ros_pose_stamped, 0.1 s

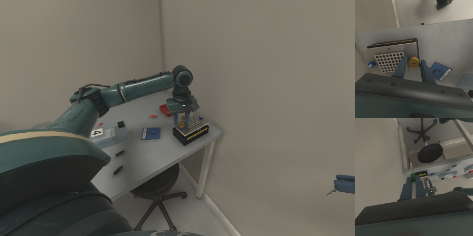R 409 -147 190, 21 67 -71, -95 32 2, 10. L 473 298 92, 1 0 -100, -78 63 -1, 35. Base. Head 36 37. Camera 100 51 459, 65 47 -60, 58 -81 0
right_pose: {position: {x: 0.4091, y: -0.1466, z: 0.1904}, orientation: {x: -0.538, y: 0.753, z: 0.228, w: 0.303}}
right_gripper: {position: 0.0102}
left_pose: {position: {x: 0.4731, y: 0.2982, z: 0.0920}, orientation: {x: -0.430, y: 0.903, z: -0.003, w: 0.002}}
left_gripper: {position: 0.0345}
base: {forward: 0.0000, left: 0.0000, turn_left: 0.000}
head: {pan: 0.623, tilt: 0.643}

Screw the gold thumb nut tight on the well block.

right_gripper: {position: 0.0004}
left_pose: {position: {x: 0.4755, y: 0.3000, z: 0.1040}, orientation: {x: -0.431, y: 0.902, z: -0.004, w: 0.003}}
base: {forward: 0.0000, left: -0.0002, turn_left: 0.000}
